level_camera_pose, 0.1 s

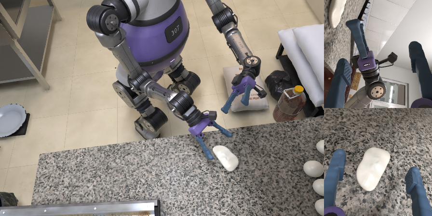R 126 892 406, 62 53 -58, -68 0 -74, 100. L 191 831 536, -46 -2 -89, 50 -83 -25, 97. Camera 960, -8 83 54, 100 9 0
R531723352562553442432500426100 L548708384454498411550417475097

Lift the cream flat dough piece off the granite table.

R532724351
